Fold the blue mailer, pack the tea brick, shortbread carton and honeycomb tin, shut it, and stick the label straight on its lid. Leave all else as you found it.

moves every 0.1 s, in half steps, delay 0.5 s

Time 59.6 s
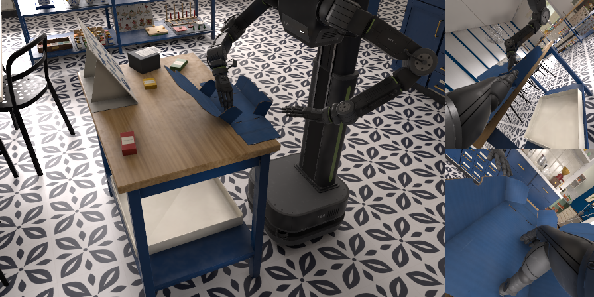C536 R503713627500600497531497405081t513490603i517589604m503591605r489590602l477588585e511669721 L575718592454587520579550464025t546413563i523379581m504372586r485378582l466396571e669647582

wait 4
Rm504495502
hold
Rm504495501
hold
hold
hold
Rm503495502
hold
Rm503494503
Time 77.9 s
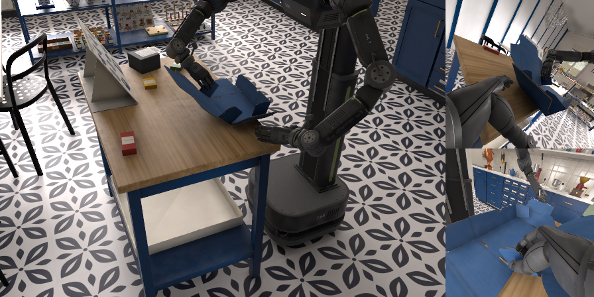C536 R485699642540589523560494420013t513527605i517553605m503553605r490553602l476555592e490628701 L548703567496531595600500504081t512531588i518390590m504389591r489389587l474394569e625646550

Rt501510496i500495498m500499499r500495500l500496500
R500500502t503525488i499488494m500496497
Rt505537477i499482490m501493495
Rt505537475i498479488m501491494r501493497
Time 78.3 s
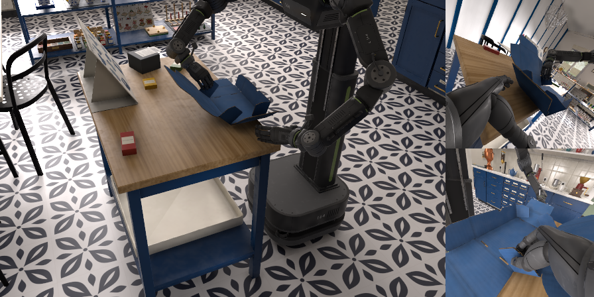C536 R485699642540589523560494420002t513532605i517547606m503547605r490547602l477547592e490628701 L548703567496531595600500504081t512531588i518390590m504389591r489389587l474394569e625646550

R502498502498500502500t505536476i499477488m501490495l500499500
R511500507491500511500i499476487m500490495
R520500512483500524500
R526500515474500531500
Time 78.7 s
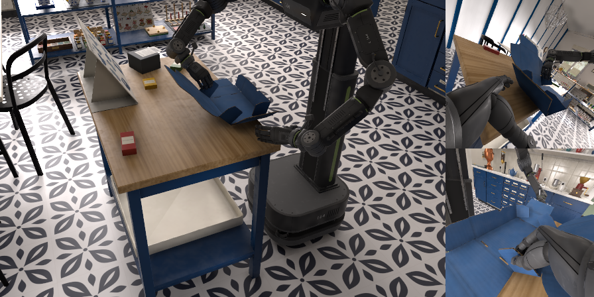C536 R485699642540589523560494420000t513534605i518546606m503545605r489543603l477543592e490628701 L548703567496531595600500504081t512531588i518390590m504389591r489389587l474394569e625646550

R528502517470500536500
R528504517470500536500
R528506515470500536500
R530508515470500536500t503535477r501495498e519490570
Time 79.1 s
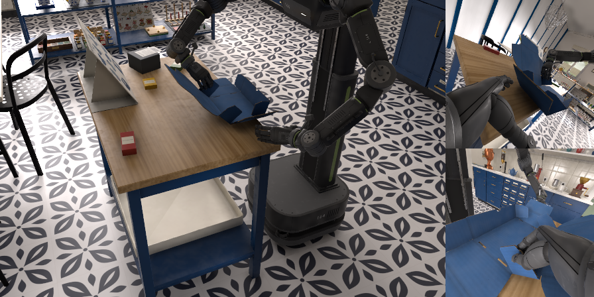C536 R485700642538590522560494420000t515536604i517547606m504544604r489540602l476542592e490628703 L547703567496531595600500504081t512531588i518390590m504389591r489389587l474394569e625646550

R530510515470500536500
R528512515470500536500
R526512513472500534500t502534477i498475486r501497499
R519508510481500522500
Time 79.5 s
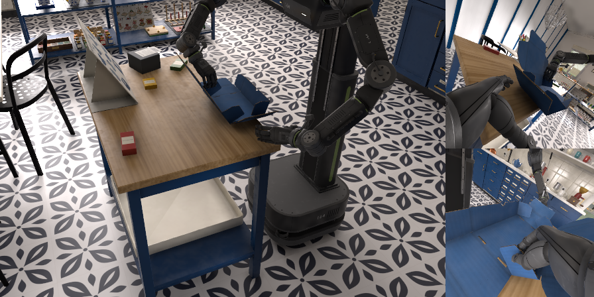C536 R489700644519598507561494421000t515537604i517547606m502543604r489540602l476541592e491626717 L548703567496531595600500504081t512531588i518390590m504389591r489389587l474394569e625646550

R511504505489500511500
hold
L500500500
Rt501534478r501497498
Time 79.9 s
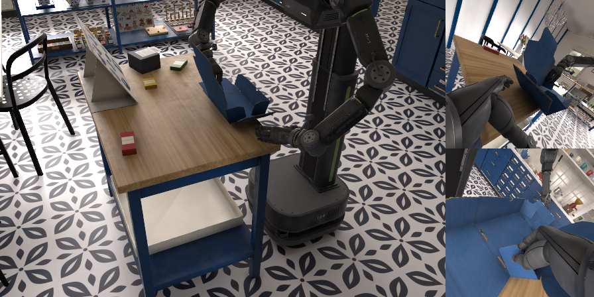C536 R492702646498600490563494422000t515537604i517547606m502543604r489539602l476541592e495625729 L548703567496531595600500504081t512531588i518390590m504389591r489389587l474394569e624646550

hold
L496498517
Rr501495497 L483496544e508516517
L476482565498500502500e519516520
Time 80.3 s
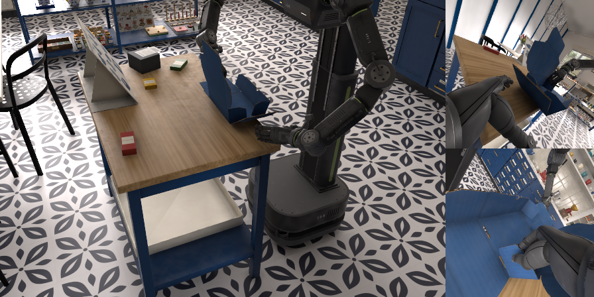C536 R494703646488598482563493423000t515537604i518547606m502543604r489540603l476541592e497625733 L548703567496531595600500504081t512531588i518390590m504389591r489389587l474394569e624646550

L478462567494496503500
L482448565491494505500
L484444564487490506500
Rt500534479 L482450571483488508500
L481458575477486509500
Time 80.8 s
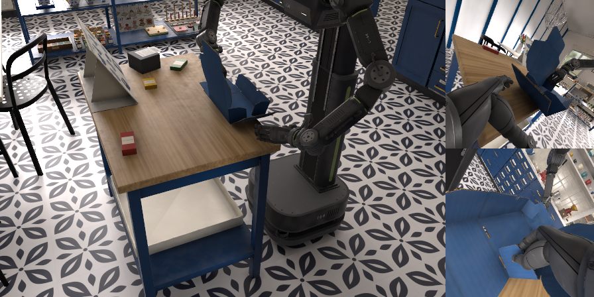C536 R494703646488598482563493423000t514537604i518547606m502543604r489540602l476541592e497625733 L546703569496531595600500504081t512531588i518390590m504389591r489389587l474394569e625647551

R504506503 L477466579473484509500
R509516505 L476476581469482510500
R511522507 L476486583467482512500
L476496583467482514500i501501501
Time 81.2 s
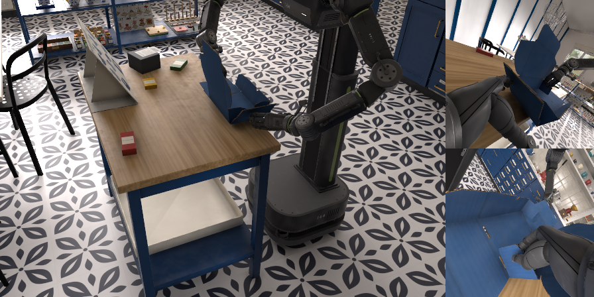C536 R494703646488598482563493423000t514537604i518547606m502543604r489540602l476541592e497625733 L542697580493535593600502507081t512531588i517390589m504389591r489389587l474394569e631645551

Rt499534478i498474486m502492496 L475504580468480516500i502501501e434480456
R500510502500500500500 L478512571468478516500e416484456
L483520556465478512500
Ri498474485m500493496r501495498 L486530548464476506500i501501501m502503502
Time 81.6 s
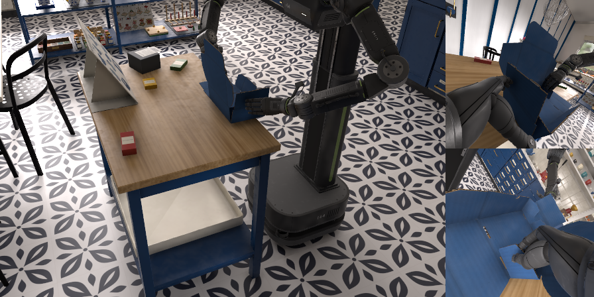C536 R495704646488598482563493423000t514537604i518547606m502543604r489539602l476541592e497626733 L538692593483549586599508515081t512531588i517389589m504389591r489389587l474394569e634641551

L484530536470480500500
L476524519479486494500m502504502e450522504
Rr502497498 L468514504487492492500m502505503e453510498
L463508494493494489500i499500500r500500501
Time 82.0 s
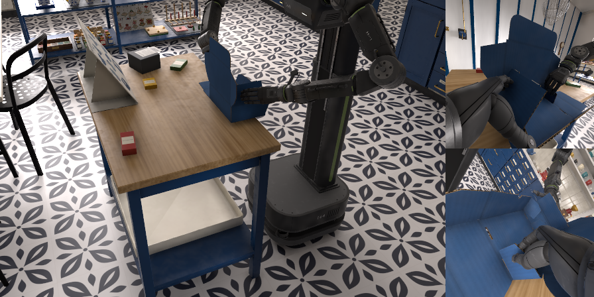C536 R496705647488597481563493423000t514537604i517547606m504543604r489539601l476541592e497626734 L533692606468561572595520524081t512531588i518390590m502387589r489389587l474394569e626639545

L465508496496496486500
Rt498533479m499493497r501494497 L472508503498498482500t500500501i499499499m498503502
L481510510499500478500r500501501
L486512514499502474500
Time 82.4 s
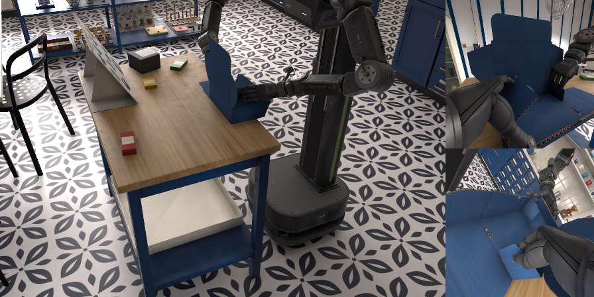C536 R496705647487597481564493423000t514537604i518547606m505544604r489539602l476541592e497626734 L530696611458571556590528533081t512531588i519391590m504387589r489389587l474394569e617643545

L489510509501510474500t499499501m498501501
L496502502505520475500r499502502e429446464
L501496494508530479500t499499500r498504503e405406449
L506494483508538479500t499500500m499500501e393378446
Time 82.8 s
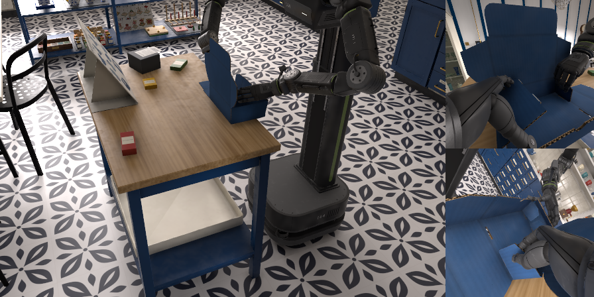C536 R496705647487597481563493423000t514537604i518547606m505544604r490540602l476541592e498626734 L525697611461576552591523535081t514532588i518390590m506390591r490388587l474394569e610643544

L509494475506542479500m500499500r498506504e402376459
L510496469504544481500m500498499e424392473
L508498469502546486500t501500500i500501501m501499499r497507505l500501501
L508500469499548490500r497508506
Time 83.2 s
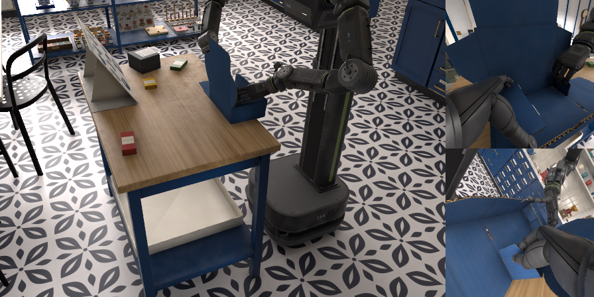C536 R496705647487597481563493423000t514537604i518547606m504544604r489539602l476541592e498626734 L524698612473580553594511531081t513531589i518390589m503391592r491386585l474394569e602640542

L506502469493548495500t501498502i500503502m500502501r497507505l501502502
L504506469490546501500t500495503r498504504
Ri498473484r502494497 L502508469489544505500t500489507i500506503m500505502r498505505l501502503
L500508470485544508500t500480511i499510506m500507503r498505504e482482502
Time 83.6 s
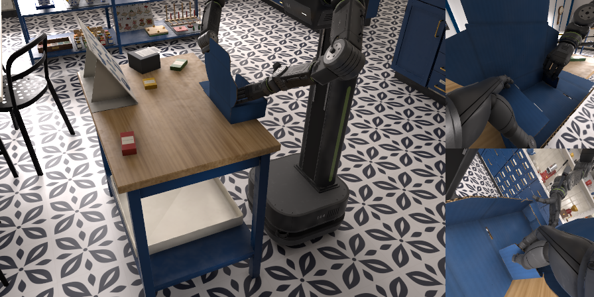C536 R496705647488597481563493423000t514537604i518547606m504544604r489540602l476541592e498626734 L526697610493580560600502509081t512531589i518390589m503390592r491387586l474394569e587622534

R500508502 L498508470483542510500t500480511i499511506m500507503r498508505l501503504
R500500500 L497508472481540512500t501477509i499512505m500507503r498508505
R498496500 L497506474482534514500t501482506i500509504m500506503r498508506l501503504
R498496500 L496504480482530516500t501483503i500508503m500506503r498508506l501503503
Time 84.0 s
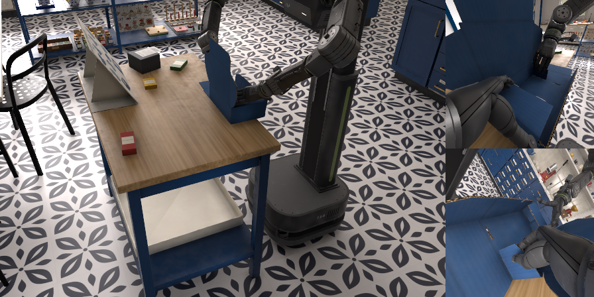C536 R496705647488597481563493423000t514537604i518547606m504544604r489540602l476541592e498626734 L527697604511582556598499482081t513529591i518392591m503391592r491389588l475396571e582613533

R498496500 L496502484484526516500t500489501m500506503r498508505l500504503
L497502488484522518500t500488500i500507503m499507504r499508505l500504504
L497500490484518518500t500493500m499508504r499509505l500504504
R502500500 L497500492484516518500t501491499i500507503m499509504r499508505l500504503
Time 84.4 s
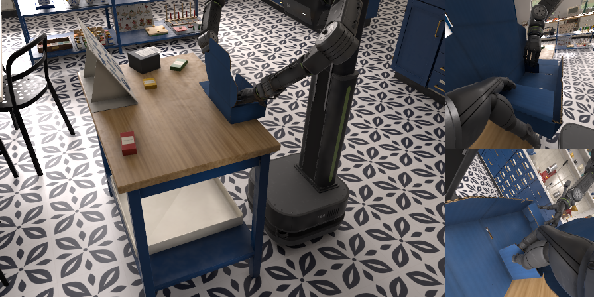C536 R496705647488597481564493423000t514537604i517547606m504544605r490540602l476541592e498626734 L528698599518588545591503458081t513508603i517404598m504398595r491391590l476399575e580611533

Rt497532479 L495500495486516520500t500489499i500513505m499516507r499512507l500508506
L496502497486516520500t500486498i500514504m499516506r499511505l500507505
L496502497486516520500t500485498i500519503m499520504r499513504l500508505
L498504498485518522500t499529500i500493500m499506502r500510502
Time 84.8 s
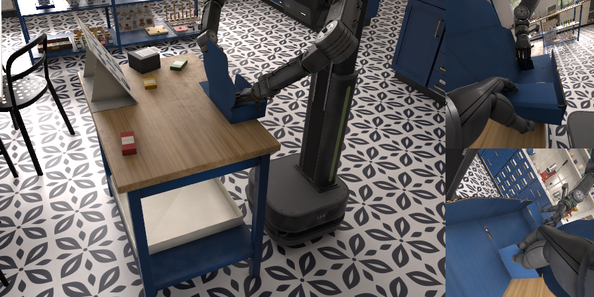C536 R495704647488597481564493423000t514537604i517547606m504544605r490540602l476541592e497626734 L527698596515593533582507444070t514490606i517412601m504402598r491397594l476404579e580609533

L496504498485518524500t499530500i500492499m499507501r500509501l500506503
L496504500483520526500i500490498m499505501r500505500
L495504505483520528500m500505500r500502500l500497499
L493504507483520530500t500500499i500503499m500505500r500504500l500499500
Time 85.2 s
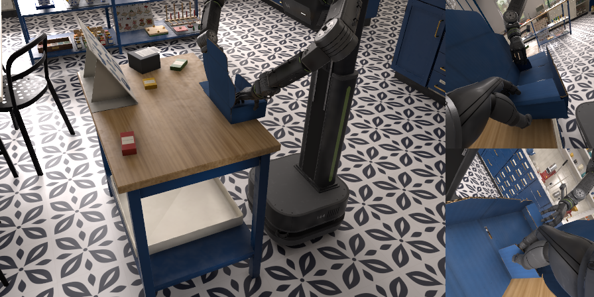C536 R495704647488598481564493423000t513537604i517547606m504544605r490541602l476541592e497626734 L525698594506597524575512435048t514477605i517422606m504411604r490407601l476411585e580608532

L493504511485520530500t500496500i500505500m500505500r500504500l500502501
L493502513486518532500t500495500i500505500m500505500l500505502
Rt498532480r501491495 L493500513485518530500t499495500i500506500m500505500r500504500l501509504
L492500515485516530500t499496500i500506500m500505500r500504500e479502509
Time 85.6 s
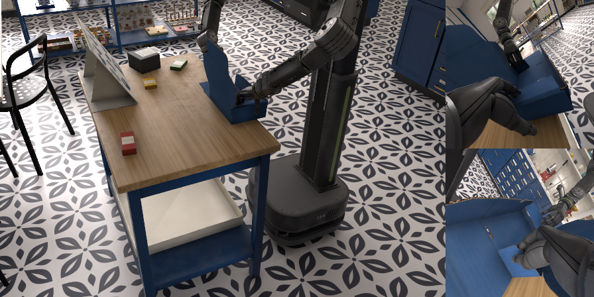C536 R495704647488598481564493423000t513536604i517546606m504544605r490541603l476541592e497626734 L525699594494599516566516427069t513499605i517418606m504418605r490418602l476418589e579607532

L492502517487514526500t500495500i500508500m500505500r500507500l500510502e479504509
L492504517485512522500t500496500m500505500r500504500l500506501e475504511
Rr504493496 L492506515482510520500t500496500i500506500m500505500r500505500l500504500e469502514
L495514511479508525500t500496500i500505500m500505500r500505500l500503499e473508513
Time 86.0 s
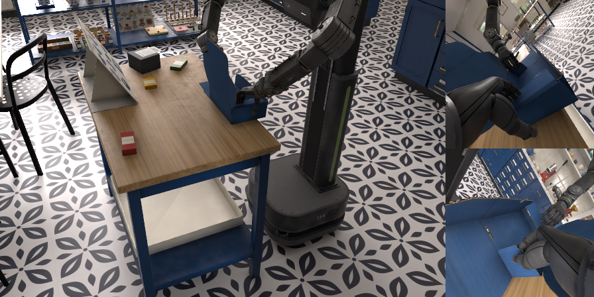C536 R495704647488598481564493423000t513536604i517546606m504544605r490541603l476541592e497626734 L523699595478597509554519418063t513498605i517422605m503423605r490423602l476419589e577607533

L499518506477508527500t500496500i500505500m500504500e481518512
Rr502490495 L502516502482506520500t500496500i501499500m500503500r500504500e491516507
Rr501491495 Lt500499500i501501500m500499500r500504500l500503500e496508502
L502504500t500494499i501504500m500501500r500504500l500504500
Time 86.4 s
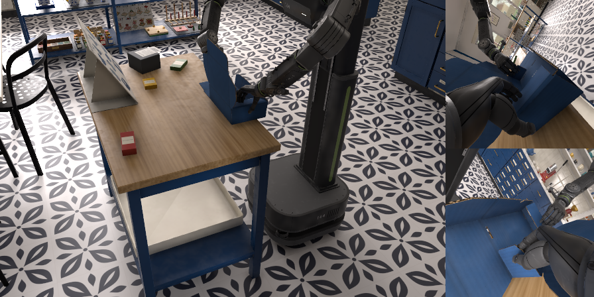C536 R495704647488598481564493423000t513536604i517546606m504544605r487541602l476541592e497626734 L521699597463593504543521412051t513493605i517429605m503429605r490429602l477430592e574607534

Lr500503500
Rr502490494 Lt500494499i500506500m500503500r500504500l500503500
Lt500495500i500506500m500503500r500504500l500503500
L502510498495502507500t500498500i500503500m500501500r500501500l500501500e506514499
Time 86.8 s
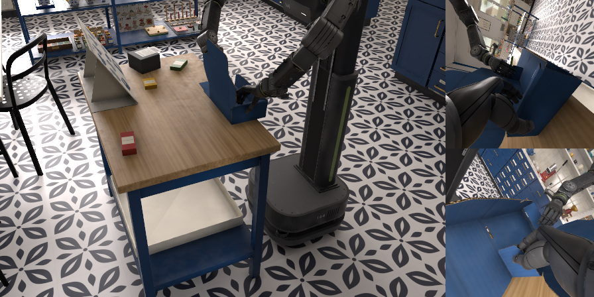C536 R495704647488597481564493423000t513536604i517546606m504544605r490542603l476542592e497626734 L520701598451587495537515408043t513489605i517432605m504435605r490434602l477433591e570608536

Rr504492496 L503528492486508518500t500501500i500499500m500498500r500498500l500499500e516536500
L501536490478504521500t501495500i500503500m500501500r500501500l499501500e511544505
L495536495476490515500t501493500i500504500m500502500e490540515
Rr503490494 L492530499472476505500e471532524
